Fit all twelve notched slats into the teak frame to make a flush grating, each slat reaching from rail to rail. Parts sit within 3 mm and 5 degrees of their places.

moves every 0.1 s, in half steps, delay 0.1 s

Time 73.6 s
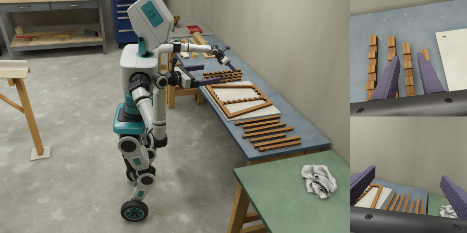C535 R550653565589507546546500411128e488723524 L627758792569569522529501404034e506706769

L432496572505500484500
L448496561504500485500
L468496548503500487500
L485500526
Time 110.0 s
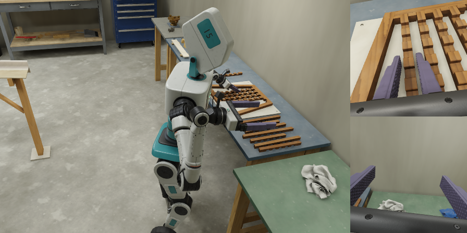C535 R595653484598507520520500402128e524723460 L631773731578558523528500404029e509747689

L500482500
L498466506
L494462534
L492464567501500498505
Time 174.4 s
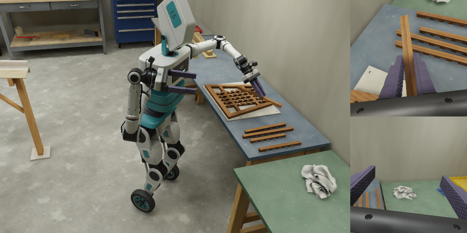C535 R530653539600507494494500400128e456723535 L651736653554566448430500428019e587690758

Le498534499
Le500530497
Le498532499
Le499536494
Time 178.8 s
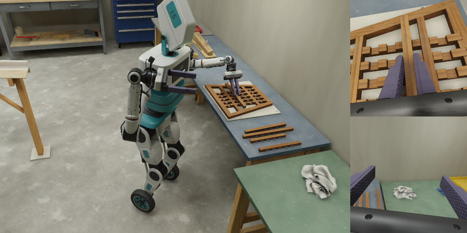C535 R530653539600507494494500400128e456723535 L621765699521568430404500472019e539741769

L501510496
L503504492
L502504494497500500500
L501508496496500499500
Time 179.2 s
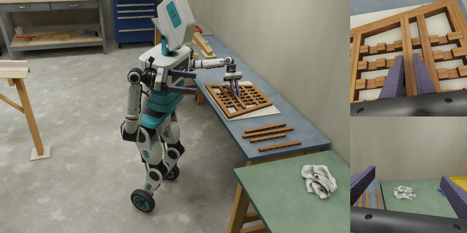C535 R530653539600507494494500400128e456723535 L621766698520568430404500472019e539741769

L500508500
L500508500
hold
hold
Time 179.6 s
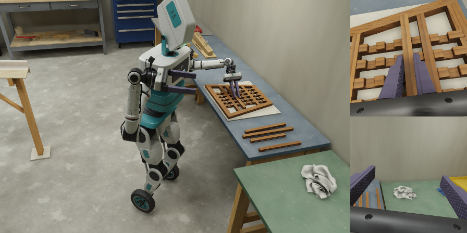C535 R530653539600507494494500400128e456723535 L621768698521567428404500472019e538742768

L500500500500500500500
hold
L500500500
L500506500
L500512500502500501500
L500512500
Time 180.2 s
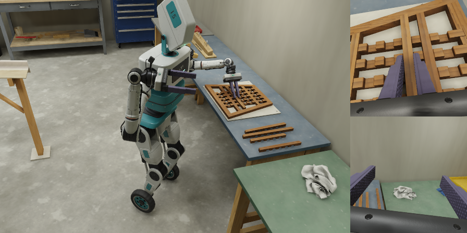C535 R530653539600507494494500400128e456723535 L621769698521567429404500472019e538743768

L500508500
L500506500
L500504500500500500510
L500502500
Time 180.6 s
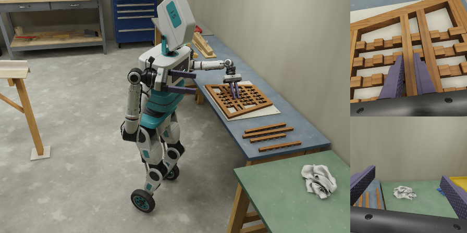C535 R530653539600507494494500400128e456723535 L621771698520567429404500472019e538743768

hold
hold
L500498500
L500482500
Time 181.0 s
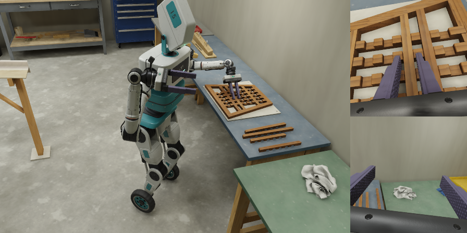C535 R530653539600507494494500400128e456723535 L621771698520567429404500472029e538743768

L502466497501498498500
L514464488506488502500
L528470476509478504505
L542474464510472503500
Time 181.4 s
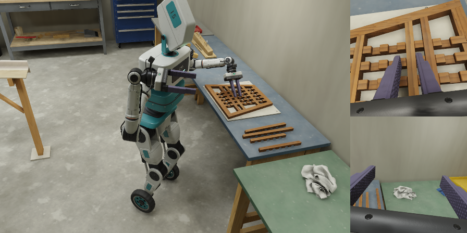C535 R530653539600507494494500400128e456723535 L623765697524570432406500466029e540741769

L550476458508468503500e554486491
L552478455505468504500
L550482450505468504500
L551482446503466502500
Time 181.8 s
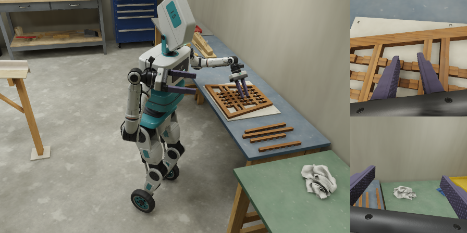C535 R530653539600507494493500400128e456723535 L634760687536575444417500445034e552737768

L551482443502464501500e569500452
L548484441502464501500e567514435
L543486440502464501500e562518422
L539486439499464502500e556520414
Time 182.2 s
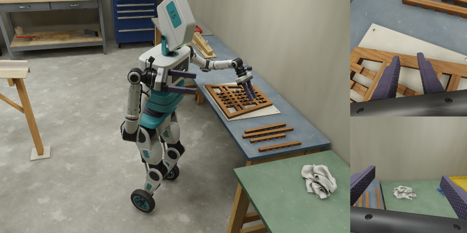C535 R530653539600507493493500400128e456723535 L645756674549576458435500424034e568736758

L535488438497466500500e548520408
L530490437498466499500
L525490438501464498500
L519492439500464497500e537492415
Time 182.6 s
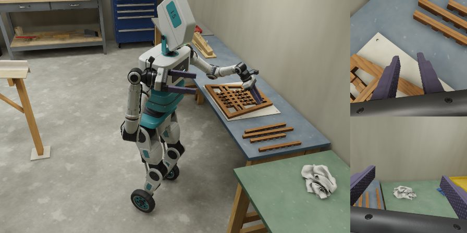C535 R530653539600507493493500400128e456723535 L653753660558577472457499410034e579740737

L516496439500466497500e538476431
L511498443500468497500e535470434
L507498445498468496500e530470435
L503500444498468496500e528464433
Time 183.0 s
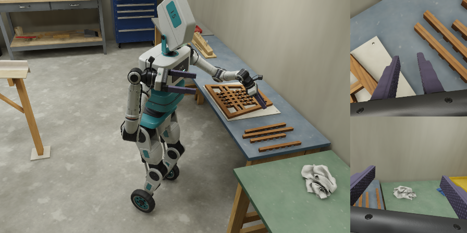C535 R530653539600507493493500400128e456723535 L656753647565575489483500402034e588736720

L498504440498468496500e529454429
L495506441499466494500e524448423
L494508442500466493500e514450415
L493510440500466490500e502454408
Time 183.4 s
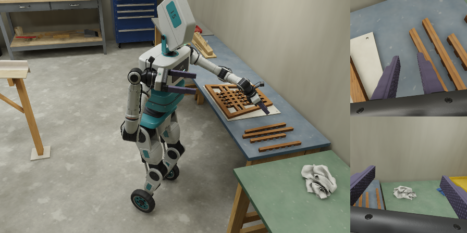C535 R530653539600507493493500400128e456723535 L656753634569572506509500400034e594726703

L494512442500468490500e490460404
L498510456500476490500e485470421
L502510471502484491500e484482445
L504506485
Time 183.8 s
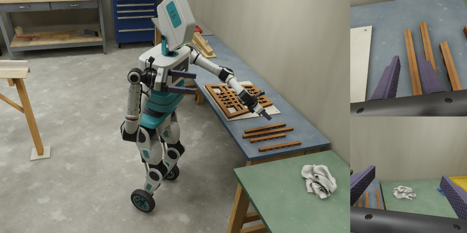C535 R530653539600507493493500400128e456723535 L655756623571567523530500405034e593717683

hold
hold
L499502502
L502506501500500500500
